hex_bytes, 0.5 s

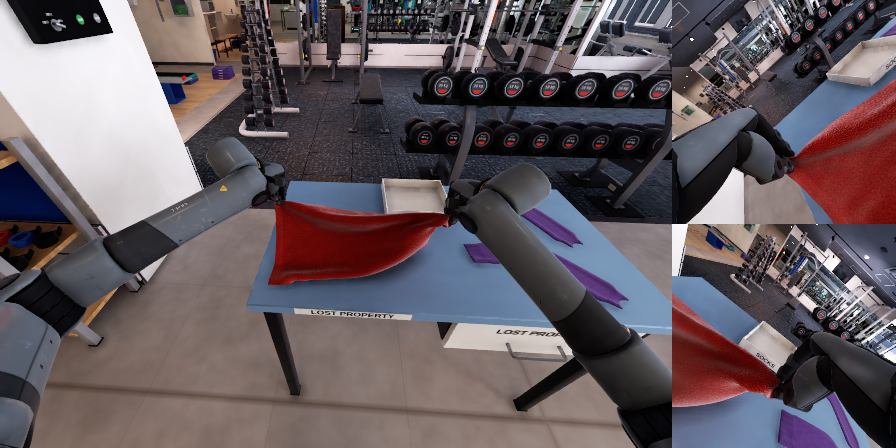R 284 411 507, 0 98 21, 4 -21 98, 0, tips 16 34 123, 24 49 125, 6 48 125, -13 48 120. L -153 418 589, 4 99 15, -22 16 -96, 0, tips 16 -36 124, 24 -51 125, 6 -51 124, -13 -47 121. Base. Camera 1403, 0 66 75, 100 0 0

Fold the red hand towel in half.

820CA053C6978207C0FFC8008008008008008008008008008008008007395344879C17D8735FFF800800800800800800800800800800800800800800800
